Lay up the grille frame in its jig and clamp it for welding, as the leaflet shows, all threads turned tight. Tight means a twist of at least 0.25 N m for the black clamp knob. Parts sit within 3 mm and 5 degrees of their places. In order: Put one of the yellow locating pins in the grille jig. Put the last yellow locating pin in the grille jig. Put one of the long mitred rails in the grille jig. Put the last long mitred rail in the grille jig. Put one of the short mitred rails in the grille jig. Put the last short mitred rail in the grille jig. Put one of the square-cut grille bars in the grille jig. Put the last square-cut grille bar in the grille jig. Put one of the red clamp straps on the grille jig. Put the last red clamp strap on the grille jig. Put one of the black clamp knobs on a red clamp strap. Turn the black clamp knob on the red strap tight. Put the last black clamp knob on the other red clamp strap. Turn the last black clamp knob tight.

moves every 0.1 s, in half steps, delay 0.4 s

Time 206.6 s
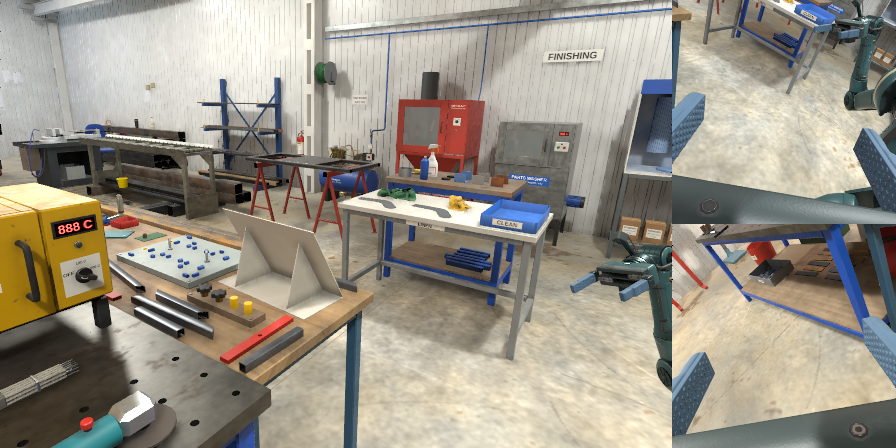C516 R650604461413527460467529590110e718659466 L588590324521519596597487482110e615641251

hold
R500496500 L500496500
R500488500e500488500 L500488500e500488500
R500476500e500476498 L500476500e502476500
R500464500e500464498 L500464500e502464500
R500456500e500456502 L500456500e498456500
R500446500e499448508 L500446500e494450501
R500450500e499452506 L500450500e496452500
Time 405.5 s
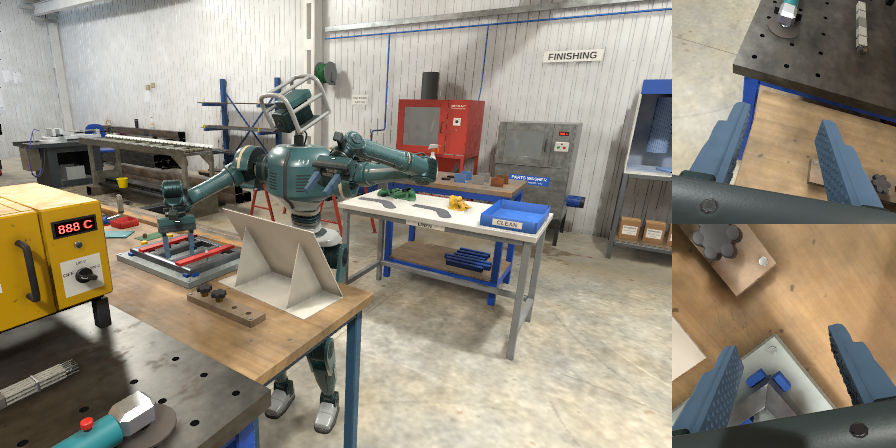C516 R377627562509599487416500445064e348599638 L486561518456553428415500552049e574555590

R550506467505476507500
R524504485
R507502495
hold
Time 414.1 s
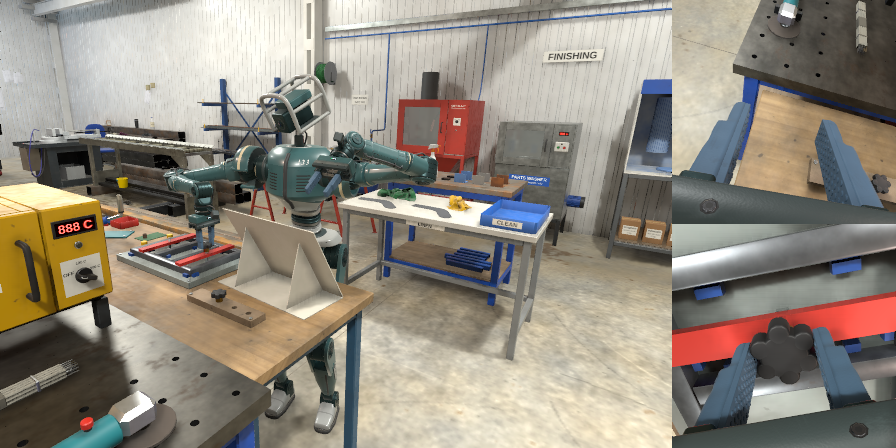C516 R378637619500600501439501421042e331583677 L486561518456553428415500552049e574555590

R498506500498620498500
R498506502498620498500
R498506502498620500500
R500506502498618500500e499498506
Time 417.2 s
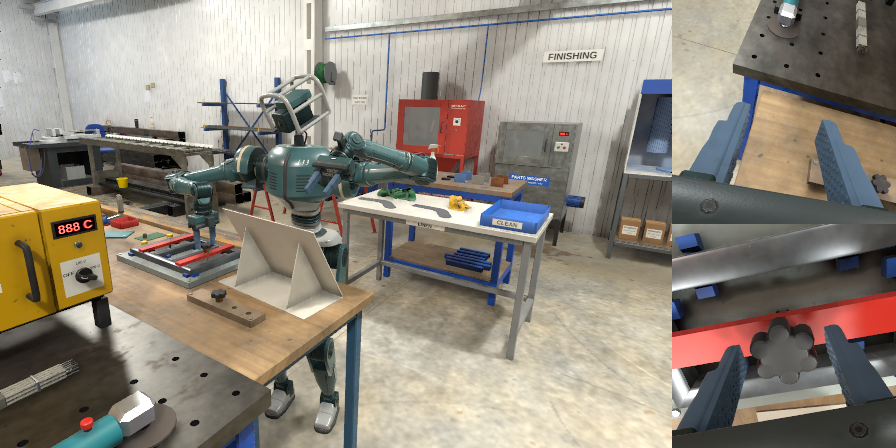C516 R377637619501600501550499586058e332585679 L486561518456553428415500552049e574555590

R500500500500382502500
R500500500500380500500
R500500500500380500500
R500500500500382500500
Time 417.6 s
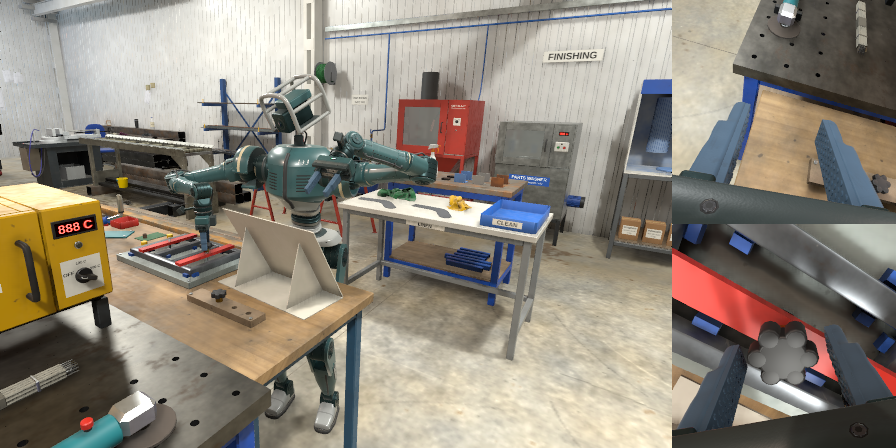C516 R377638619501600501473499596058e332585679 L486561518456553428415500552049e574555590

R500500500500382500500e496488502
R500500500500382500500
R500500500500382500500
R500500500500382500500
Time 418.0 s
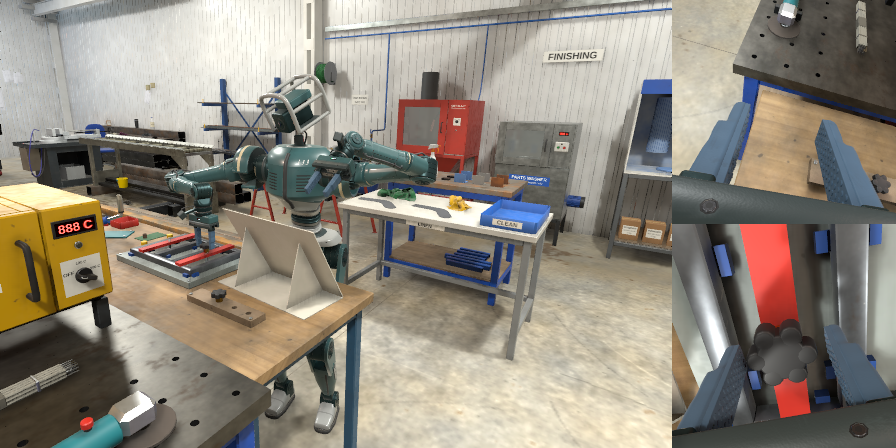C516 R377638619501600501408500539058e332585678 L486561518456553428415500552049e574555590

R500500498498382500500
R498500500500382500500
R498500500500382500500
R500500500500382500500
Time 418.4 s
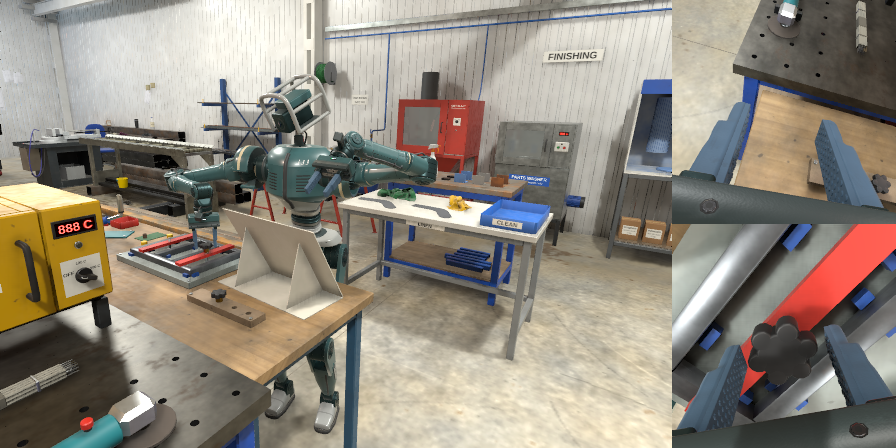C516 R377638619501600501411501454058e331583678 L486561518456553428415500552049e574555590

R500500500500382500500
R500500500500382500500
R500500500500382500500
R500500500500382502500e498490496
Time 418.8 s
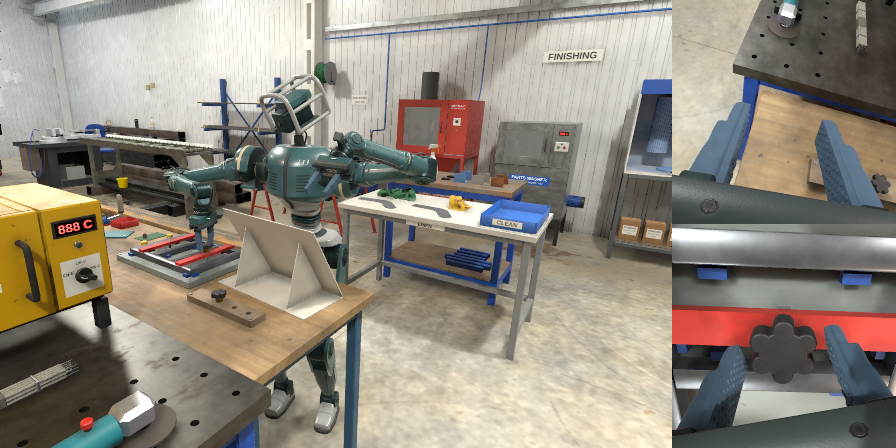C516 R377638619501600501479501402058e331583678 L486561518456553428415500552049e574555590

R500500500500382502500
R500500498500382500500
R500500500500382500500
R500500500500382500500
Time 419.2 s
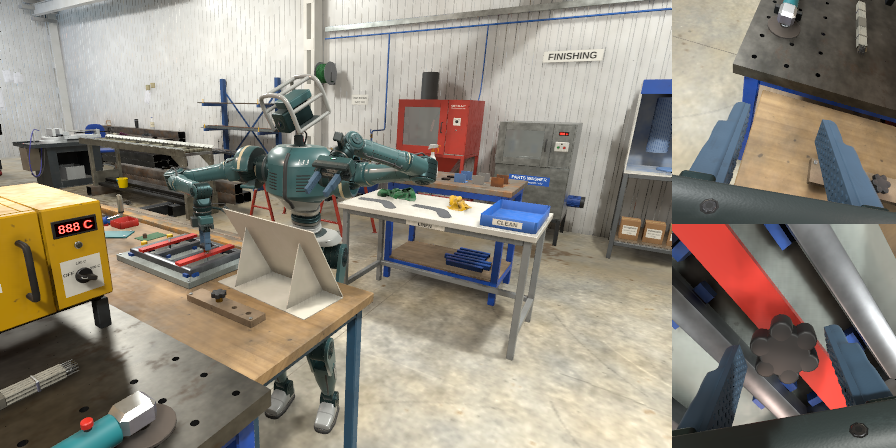C516 R377638619501600501562500421058e331582678 L486561518456553428415500552049e574555590

R500500500500400500475
R500500500500444500500
hold
hold
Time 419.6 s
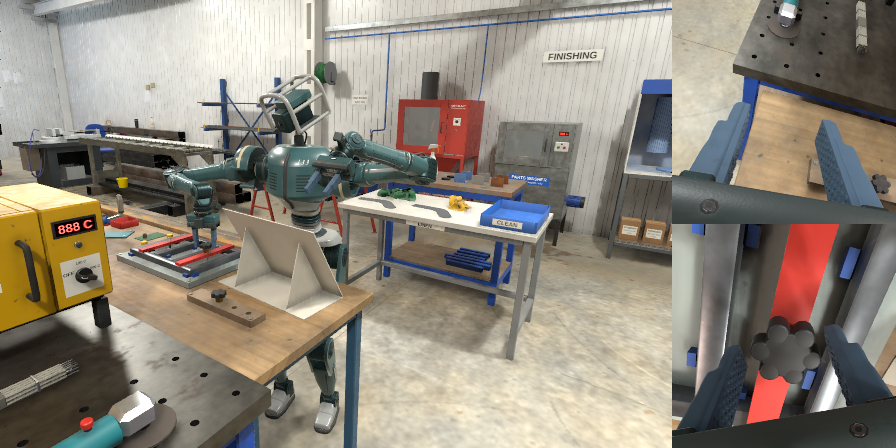C516 R377638619501600501600499497058e331581678 L486561518456553428415500552049e574555590

hold
hold
R496500500500520500500
R496500500500566500500
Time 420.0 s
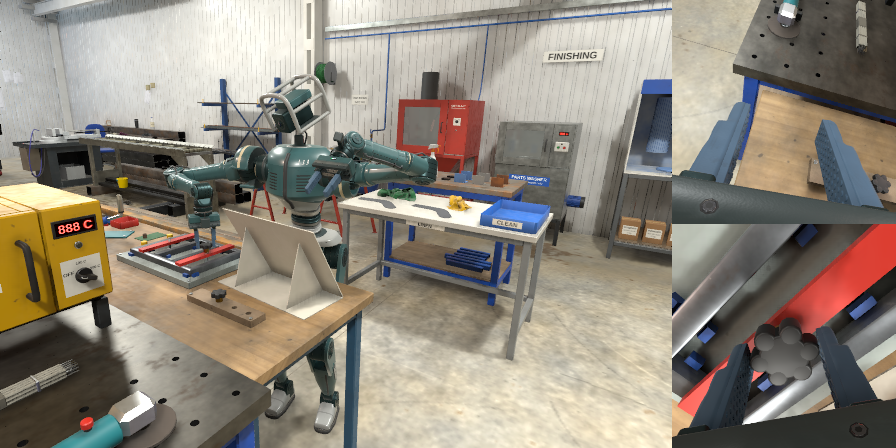C516 R377638619501600501590499543046e331581678 L486561518456553428415500552049e574555590

R496500500500604500500
R496500500500618500500
R496500500500620500500
R496500500500622500500
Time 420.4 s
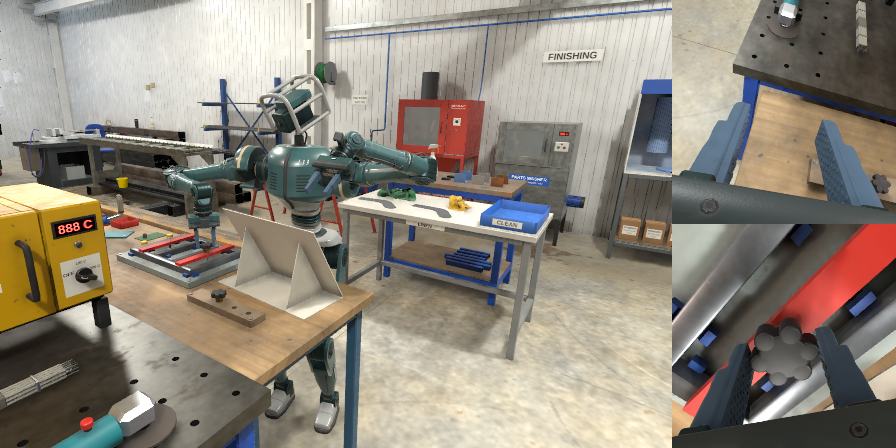C516 R377638619501600501594499533046e331581678 L486561518456553428415500552049e574555590

R496500500500622500500e500498500
R496500500500622500500
R496500500500622498500
R496500500500622498500
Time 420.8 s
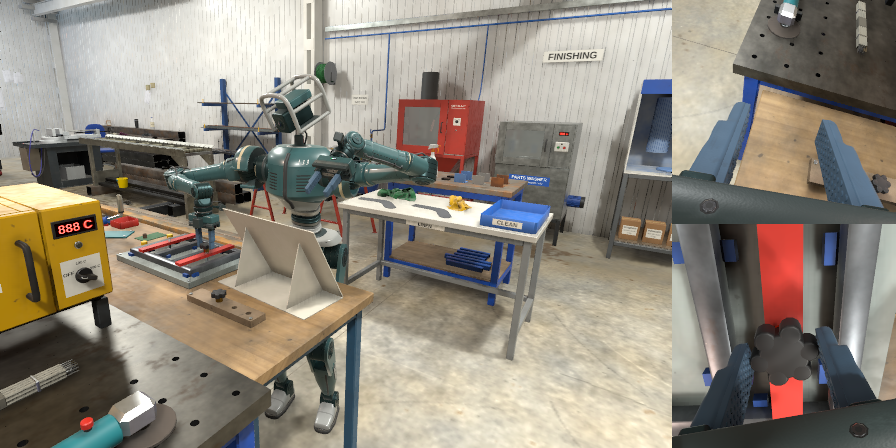C516 R377638619501600501587500451046e331582678 L486561518456553428415500552049e574555590

R496500500500624500500
R496500500500624500500
R496500500500622500500
R496500500500622500500
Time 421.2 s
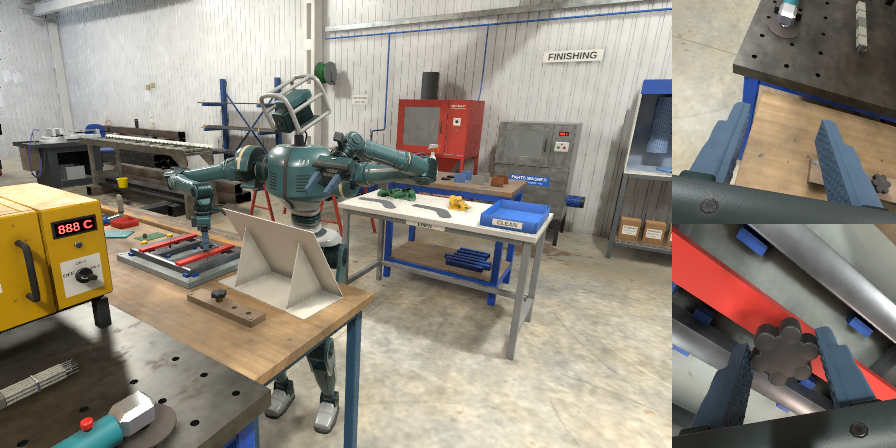C516 R377638619501600501517501401046e331582678 L486561518456553428415500552049e574555590

R496500500500622500500e500498500
R496500500502622500500
R496500500502622500500
R496500500500622500500
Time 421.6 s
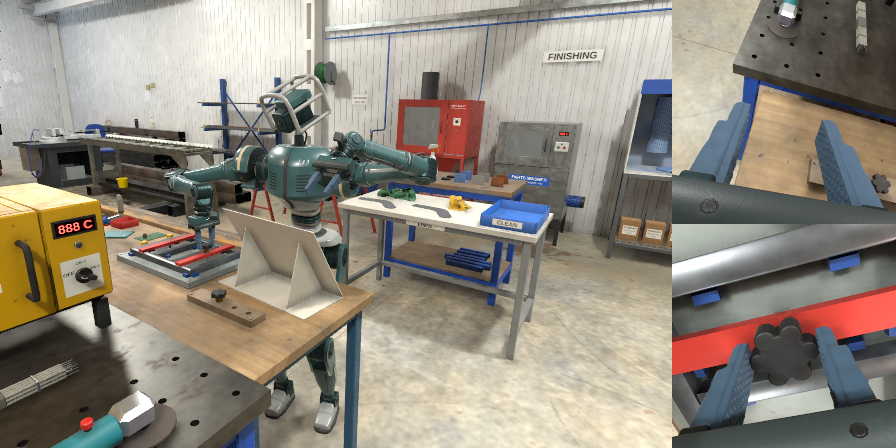C516 R377638619501600501434501425046e331583678 L486561518456553428415500552049e574555590

R496500500500622498500
R496500500500622498500
R496500500500622498500
R496500500500622498500
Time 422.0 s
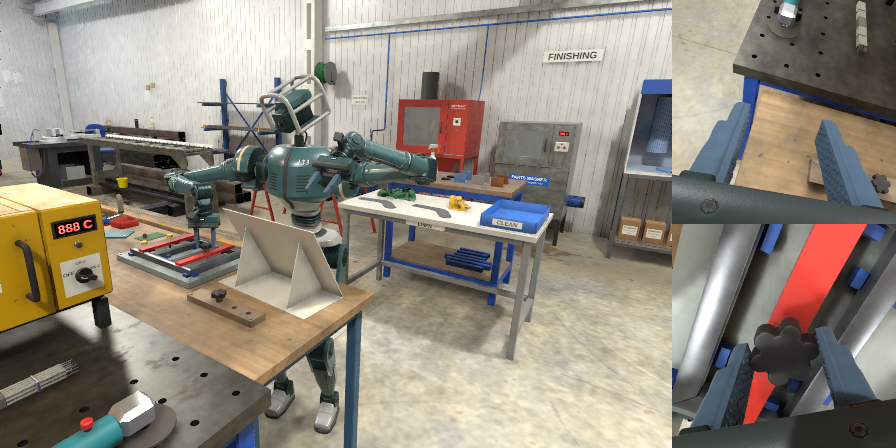C516 R377638619500600501400500504046e331584678 L486561518456553428415500552049e574555590

R496500500498622500500e500496504
R496500500498622500500
R496500500500622500500
R496500500500622500500
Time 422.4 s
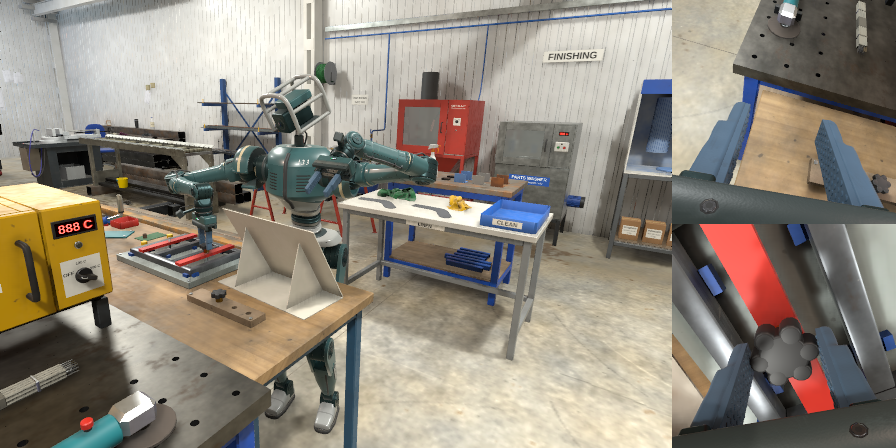C516 R377638619501600501440499580046e332585678 L486561518456553428415500552049e574555590

R496500500498604500500
R496500500500558500500
R496500500500520500500
hold
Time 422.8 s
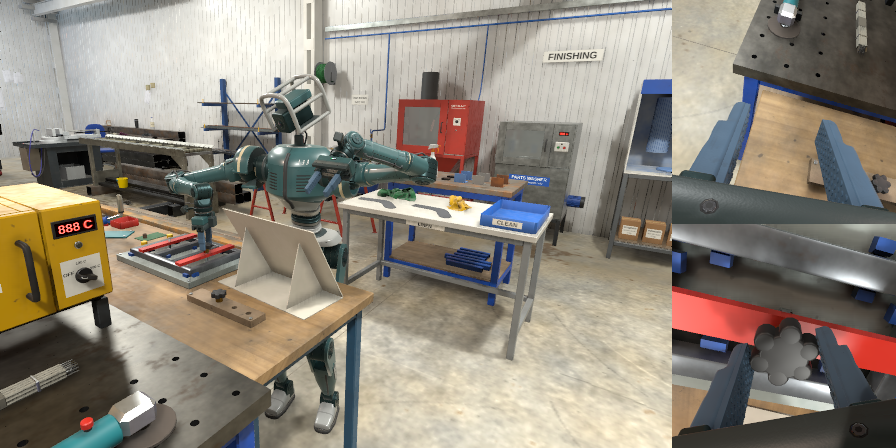C516 R377638619501600501523498597046e332586678 L486561518456553428415500552049e574555590

hold
R500500500500500500500
hold
hold
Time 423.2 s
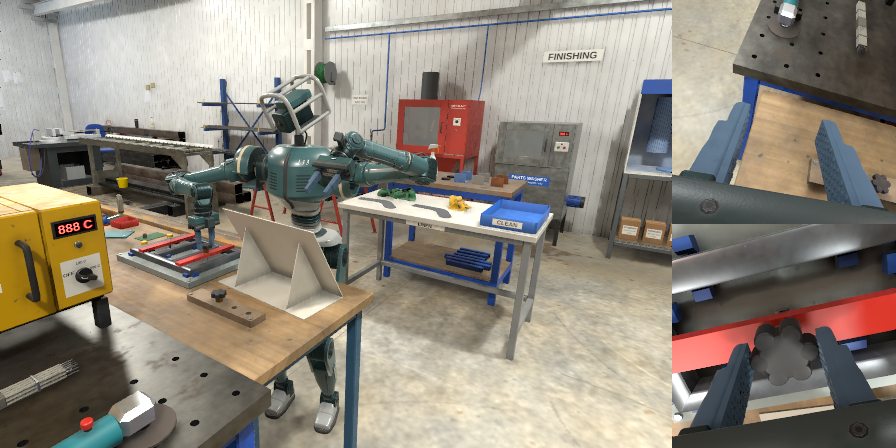C516 R377638619501600501556498583046e332586679 L486561518456553428415500552049e574555590

hold
R500500500500500500512
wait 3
R498500500500492500500
R498500500500450502500
R498500500500406502500
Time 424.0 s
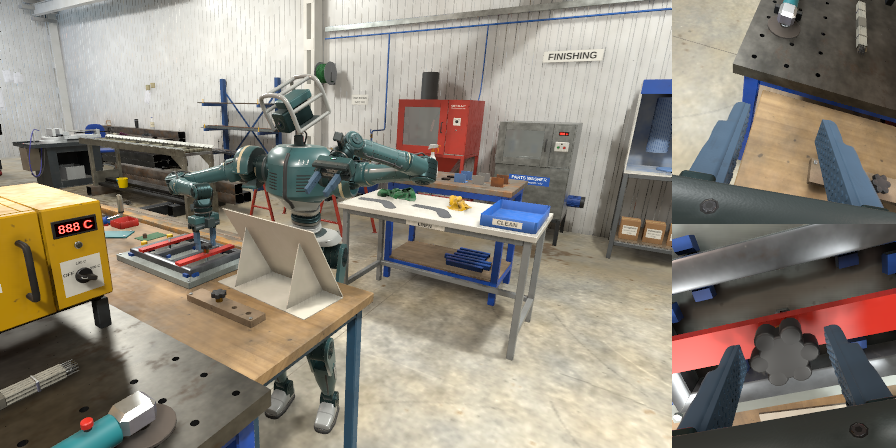C516 R377638619501600501556498583058e332586679 L486561518456553428415500552049e574555590

R500500500500386500500
R500500500500382500500
R500500500500380500500
R500500500500382500500
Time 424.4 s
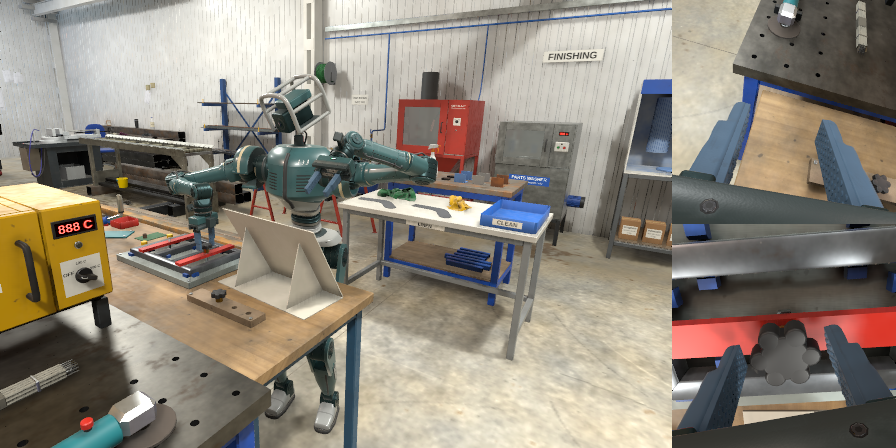C516 R377638619501600501523499597058e332586678 L486561518456553428415500552049e574555590

R498500500500382500500
R500500500498382500500
R500500500498382500500
R500500500500382502500e498490496
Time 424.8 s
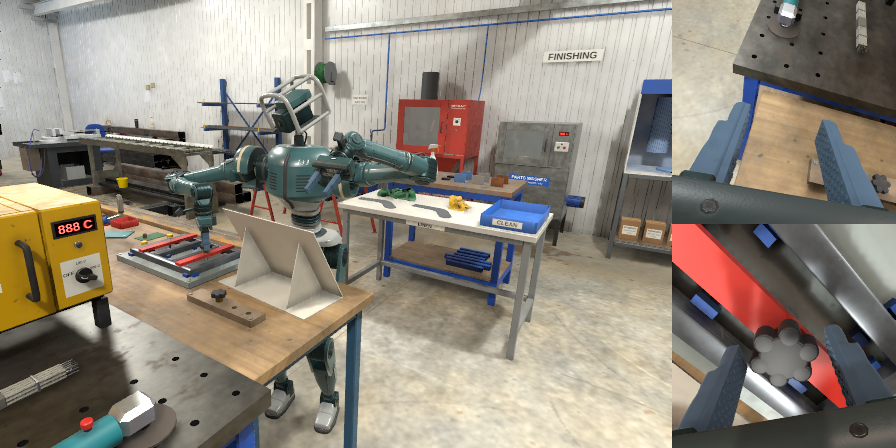C516 R377638619501600501448499586058e332586678 L486561518456553428415500552049e574555590

R500500500500382502500
R500500500500380500500
R500500500500380500500
R500500500500382500500
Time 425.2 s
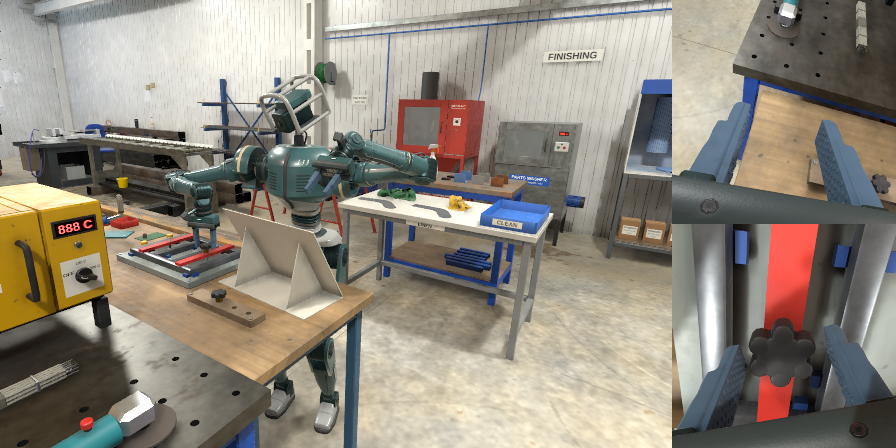C516 R377638619501600501401501515058e332585679 L486561518456553428415500552049e574555590

R500500500500382500500
R500500500500382500500
R500500500500382500500
R500500500500382500500
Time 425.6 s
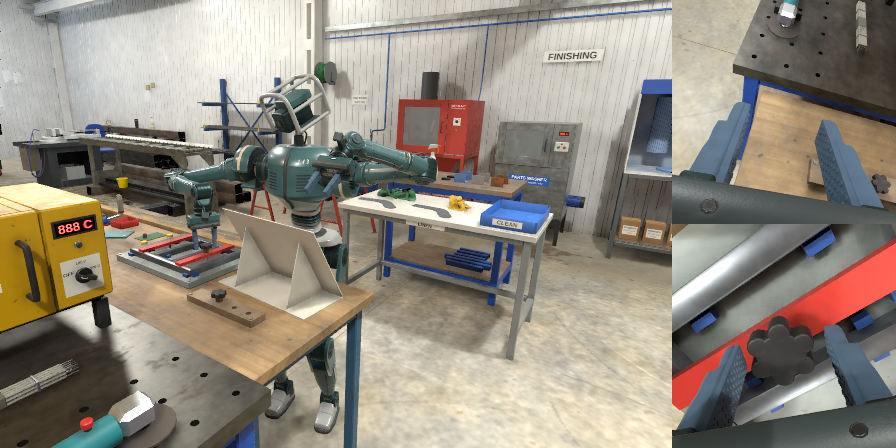C516 R377638619501600501426501433058e331583678 L486561518456553428415500552049e574555590

R498500500500382502500
R498500500500382502500
R500500500500382500500e498492500
R500500500500382500500
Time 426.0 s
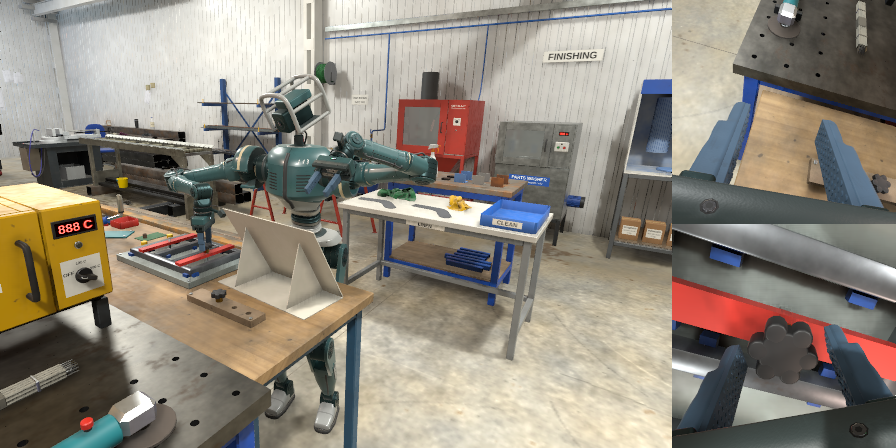C516 R377638619501600501505501400058e331583678 L486561518456553428415500552049e574555590

R500500500500382500500
R500500500500380500500
R500500500500380500500
R500500500500392500475
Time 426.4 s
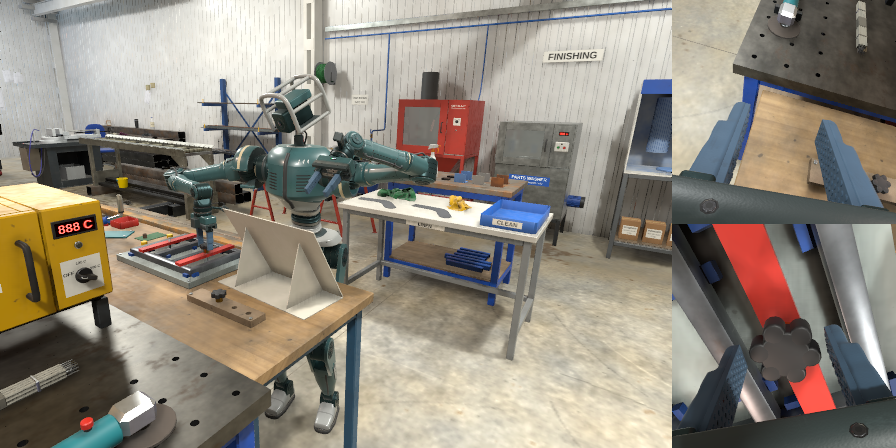C516 R377638619501600501586500449058e331582678 L486561518456553428415500552049e574555590

R500500500500436500500
R500500500500478500500
hold
R496500500500512502500
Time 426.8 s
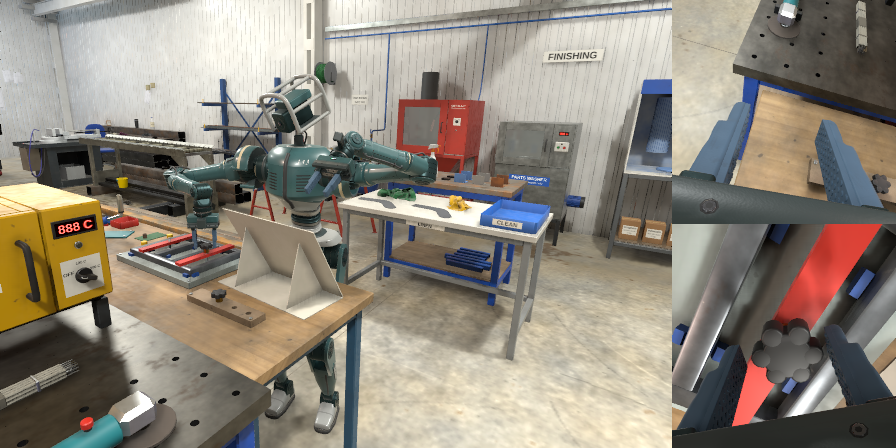C516 R377638619501600501597499524057e331581678 L486561518456553428415500552049e574555590

R496500500500556502500
R496500500500598500500e500496500
R496500500500618500500
R496500500500622500500
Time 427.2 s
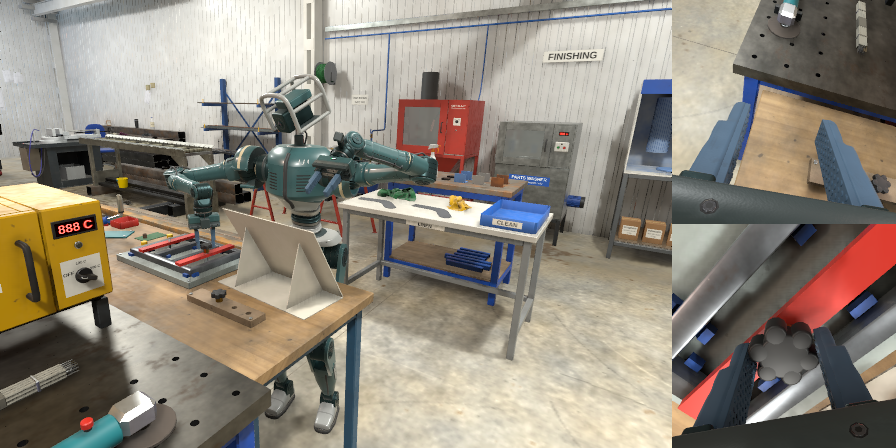C516 R377638619501600501591498541043e331581678 L486561518456553428415500552049e574555590

R496500500500622500500
R496500500500622500500
R496500500500622500500
R496500500500622500500
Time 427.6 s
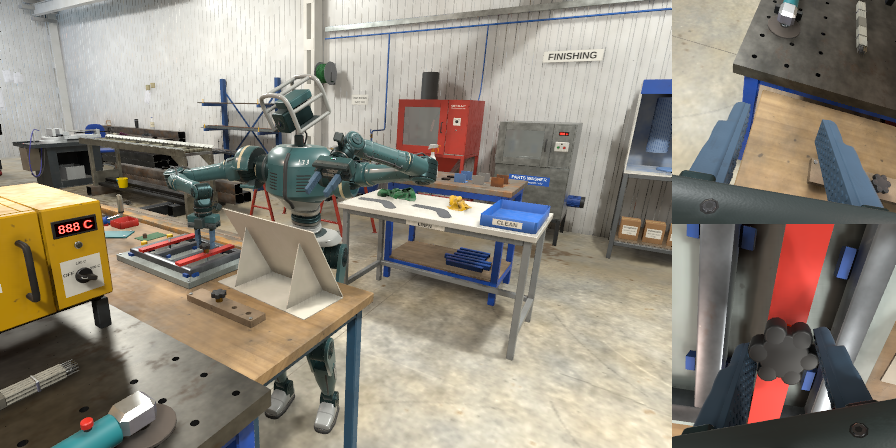C516 R377638619501600501596499473043e331581678 L486561518456553428415500552049e574555590

R496500500500622500500
R496500500500622500500
R496500500500622500500e500498500
R496500500502622500500
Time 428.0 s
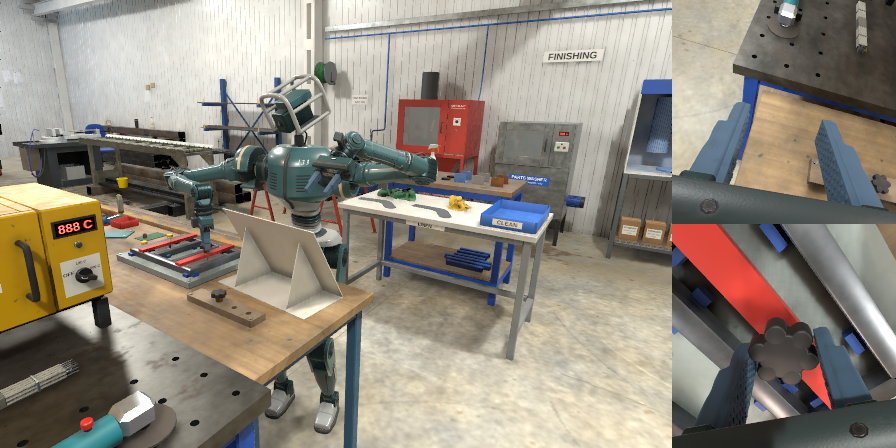C516 R377638619501600501540500409043e331582678 L486561518456553428415500552049e574555590

R496500500502622500500
R498500500500622500500
R496500500500622500500
R496500500500622498500
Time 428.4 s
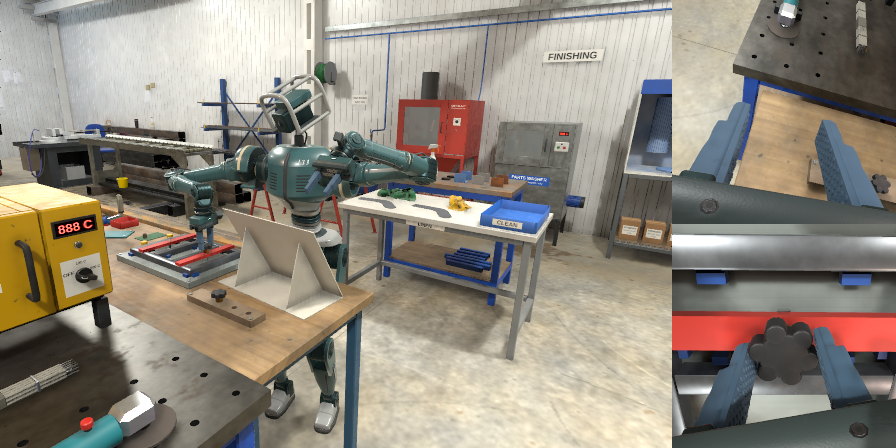C516 R377638619501600501455501411043e331583678 L486561518456553428415500552049e574555590

R496500500500622498500
R496500498500622500500
R496500498500622500500e498496502
R496500498498624500500
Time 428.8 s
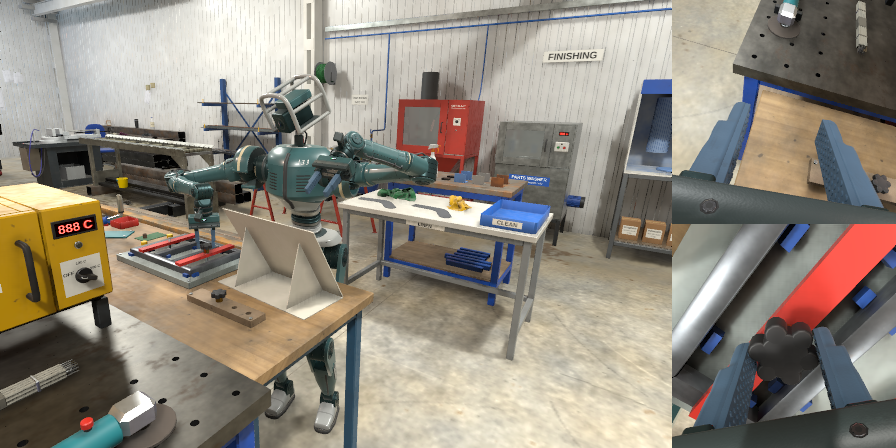C516 R377638619501600501402501478043e331584678 L486561518456553428415500552049e574555590

R496500500500624500500
R496500500500622500500
R496500500500622500500
R496500500500622502500
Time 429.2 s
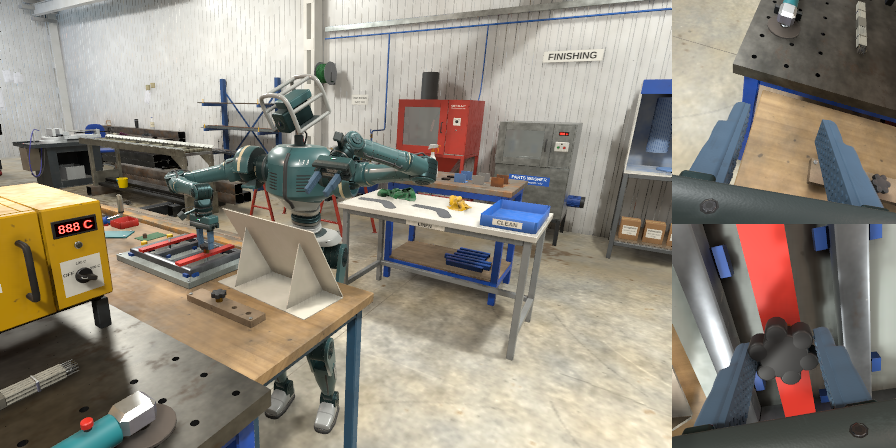C516 R378638619501600501422500562043e332585678 L486561518456553428415500552049e574555590

R496500500500622502500
R496500500500610500500
R496500500500568500500
hold
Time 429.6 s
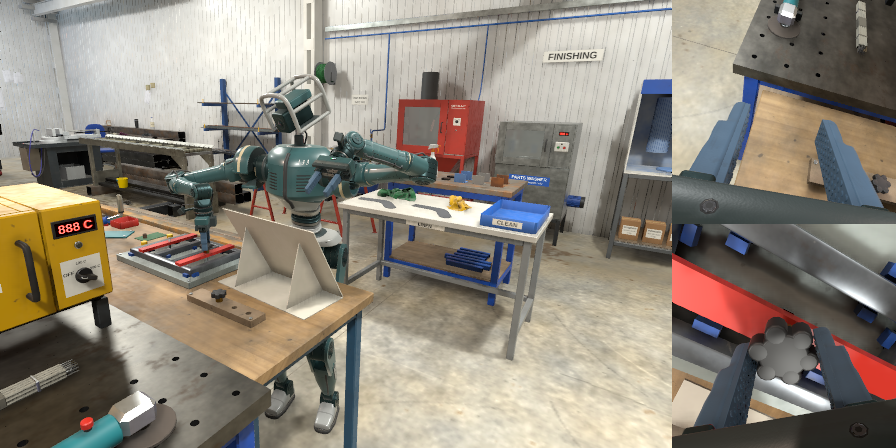C516 R378638619501600501499499600043e332586679 L486561518456553428415500552049e574555590

hold
R500500500500500500500
hold
hold
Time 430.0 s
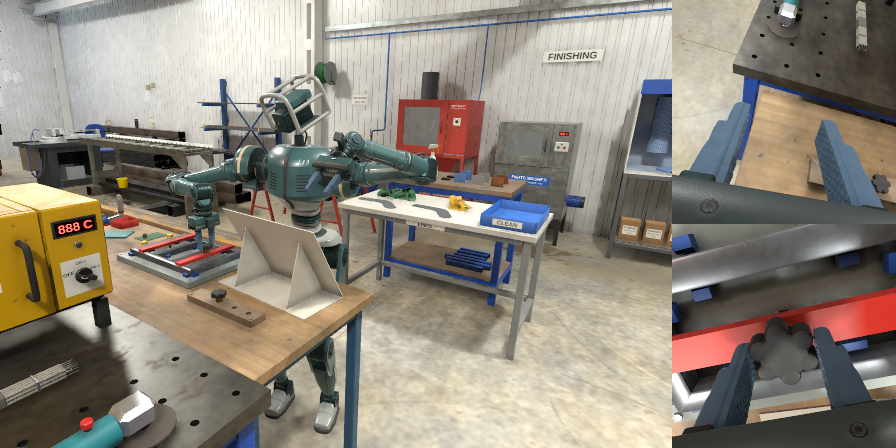C516 R378638619501600501557499582043e332587679 L486561518456553428415500552049e574555590

hold
hold
R500500500500500500515
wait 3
R498500500500482500500
R496500500500436502500
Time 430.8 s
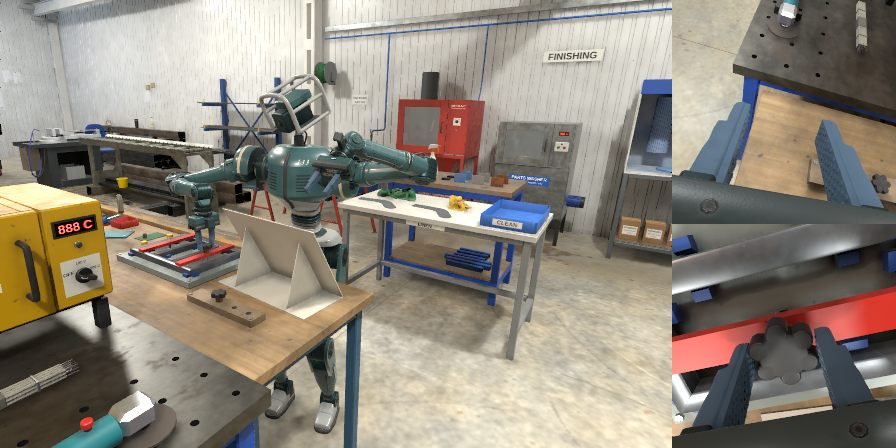C516 R378638619501600501557499582049e332587679 L486561518456553428415500552049e574555590

R496500500500398502500
R500500500500384500500
R500500500500380500500
R500500500500380502500
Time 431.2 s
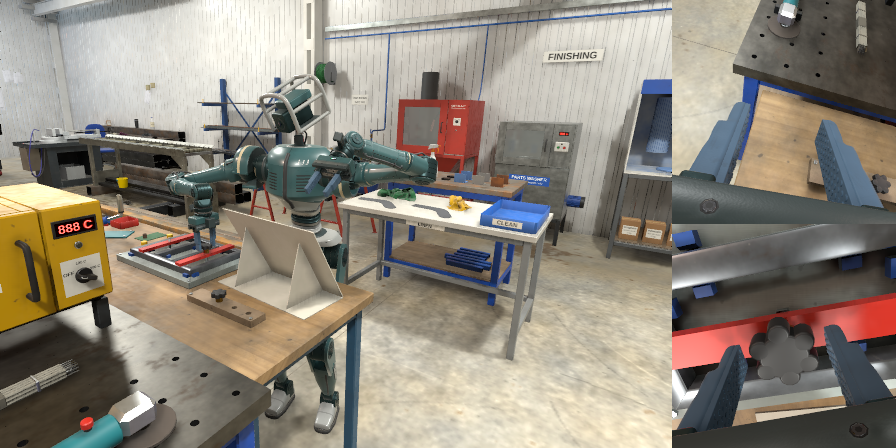C516 R377638619501600501547499588058e332587679 L486561518456553428415500552049e574555590

R500500500500382502500
R500500500500382500500
R500500500500382500500
R500500500500380500500
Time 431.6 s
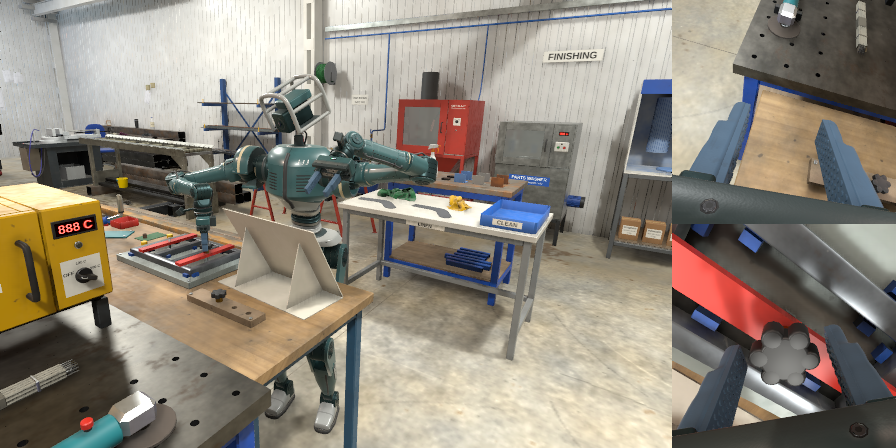C516 R377638619501600501463500593058e332586679 L486561518456553428415500552049e574555590

R500500500500380500500e498490498
R500500500500382500500
R500500500500382500500
R500500500500382500500
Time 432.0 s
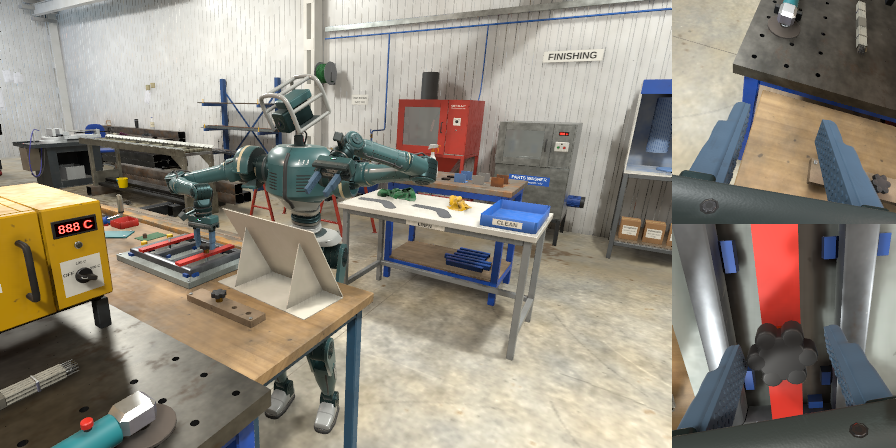C516 R377638619501600501405500531058e332586679 L486561518456553428415500552049e574555590

R500500500500382500500
R500500500498380500500
R500500500498380500500
R500500500500382502500
